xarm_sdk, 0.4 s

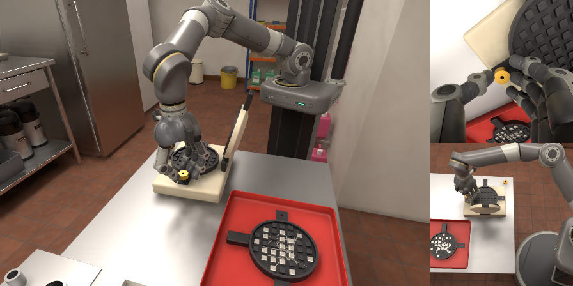R 716 -27 87, -5 2 -100, -97 22 5, 24, tips 0 -24 175, 30 21 177, 0 24 178, -30 20 178. Base. Camera 1097 369 497, -69 -51 -51, -60 80 0
arm.set_servo_cartesian([715.8, -27.2, 86.6, 177.2, 0.3, -102.7])
arm.set_gripper_position(136)
arm.move_thumb(0.0, -23.7, 175.0)
arm.move_index(30.3, 20.9, 177.2)
arm.move_middle(0.0, 24.0, 178.2)
arm.move_ring(-30.3, 20.2, 177.5)
base.move(0.0, 0.0, 0.0)

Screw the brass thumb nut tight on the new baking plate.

arm.set_servo_cartesian([715.9, -27.5, 86.4, 177.2, 0.3, -117.8])
arm.set_gripper_position(53)
arm.move_thumb(0.0, -19.0, 173.4)
arm.move_index(30.3, 18.8, 176.4)
arm.move_middle(0.0, 18.1, 176.3)
arm.move_ring(-30.3, 18.1, 176.6)
base.move(0.1, 0.0, 0.0)
